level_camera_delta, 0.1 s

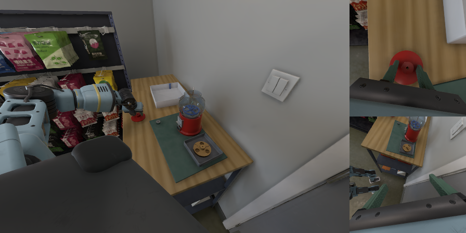R 288 155 -36, -15 78 61, 66 -38 65, 110. L -252 495 616, -1 89 45, 100 -1 6, 47. Base. Head 39 40. Camera 1370, 0 64 77, 100 0 0

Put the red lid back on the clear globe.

R500500500 L500500500500500500460 B500500500 E499500
